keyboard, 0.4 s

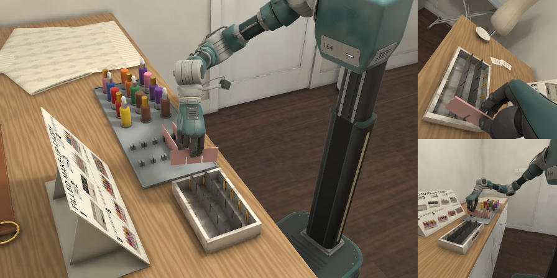R -27 775 979, -7 100 -2, 15 -1 -99, 0, tips 15 40 124, 24 53 126, 6 55 125, -10 42 56, -22 42 51. Base. Camera 913, 1 60 80, 100 -2 0

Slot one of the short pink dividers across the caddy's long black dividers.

> d27 f14 s36 q13 j1
